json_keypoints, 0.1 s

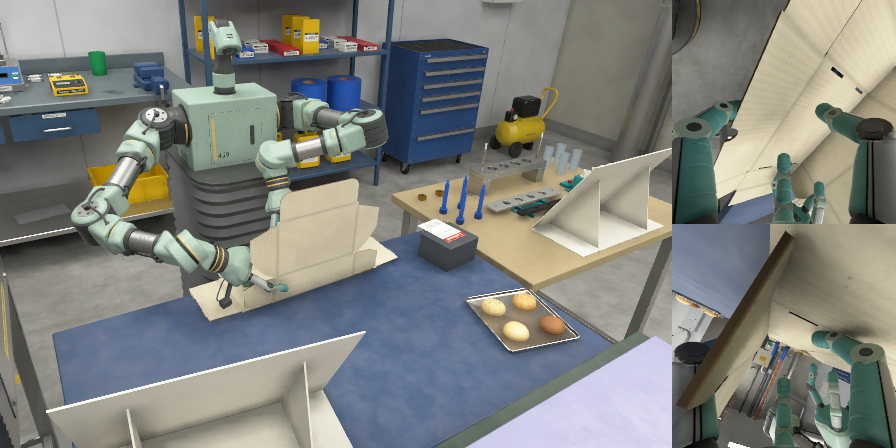R 562 -88 45, 6 86 -51, -100 9 3, 77, tips 0 -48 147, 36 23 146, -41 24 147. L 421 23 40, 47 1 -88, 42 88 23, 84, tips 0 48 147, 47 -27 147, -41 -24 147. Base. Camera 1528 -531 764, -75 47 -47, 51 86 4
{"right": {"points": [553.9, -190.7, 106.4, 609.5, -92.1, 43.9, 513.5, -83.2, 47.0], "thumb": [0.0, -48.1, 146.6], "index": [36.4, 22.7, 146.5], "middle": [-41.5, 23.8, 146.5]}, "left": {"points": [365.5, 21.7, 145.8, 443.4, 68.7, 51.8, 399.5, -22.5, 27.5], "thumb": [0.0, 48.3, 146.8], "index": [47.1, -26.9, 146.7], "middle": [-41.1, -24.0, 146.7]}, "base": [0.0, 0.0, 0.000]}

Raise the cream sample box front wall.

{"right": {"points": [551.3, -190.8, 89.5, 619.0, -93.1, 26.9, 498.6, -82.1, 30.7], "thumb": [0.0, -43.5, 146.6], "index": [78.9, 29.2, 139.5], "middle": [-41.5, 23.9, 146.5]}, "left": {"points": [384.8, 21.7, 178.4, 460.0, 62.4, 83.0, 422.5, -16.3, 62.0], "thumb": [0.0, 48.1, 147.1], "index": [40.0, -23.4, 146.7], "middle": [-40.9, -23.7, 146.8]}}
